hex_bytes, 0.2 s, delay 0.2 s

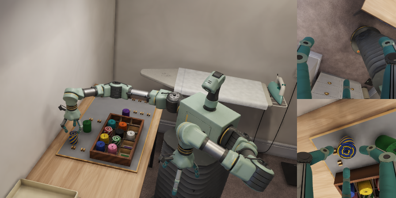R -341 1097 1298, 0 100 0, 85 0 52, 63, tips 0 -40 147, 35 20 147, -34 20 147. L 217 888 795, 0 100 0, -68 0 74, 142, tips 0 82 147, 71 -41 147, -71 -41 147. Base. Camera 2014, 6 54 84, 99 -10 0

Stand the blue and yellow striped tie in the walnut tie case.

8007FE8CE8008008008CE800800800800800800800800800800800800800800800000800800800800800800800800800800800800
